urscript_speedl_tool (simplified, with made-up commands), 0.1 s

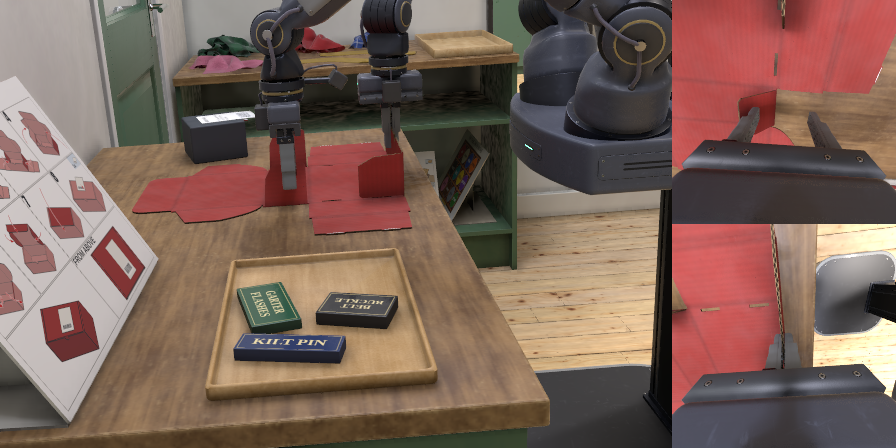R 78 354 1529, -1 100 0, 100 1 4, 2. L -96 351 1319, 0 100 0, 5 0 -100, 70. Base. Camera 407, -2 31 95, 100 6 0

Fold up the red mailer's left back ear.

right: speedl(in_tool([0.000, 0.000, 0.000, 0.00, 0.00, 0.00]), a=5)
right: rq_move(255)
left: speedl(in_tool([0.000, -0.067, 0.098, 0.00, 0.00, 0.00]), a=5)
left: rq_move(93)
set_base([0.000, 0.000, 0.00])
